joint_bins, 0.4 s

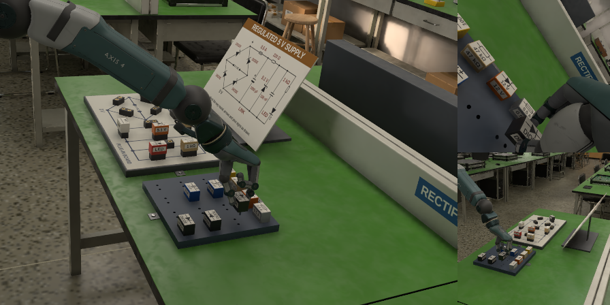R joints 104 36 86 19 -20, -101 -647 58, -21 0 -98, 3 -100 -1, 7, tips 15 32 124, 16 64 125, 6 43 67. Torso joints 529. Base. Camera -1016 -170 664, 81 -39 -44, -39 -92 10

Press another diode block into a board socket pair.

112 108 141 135 130 0 128 128 128 128 128 128 128 129 125 128 128 128 128
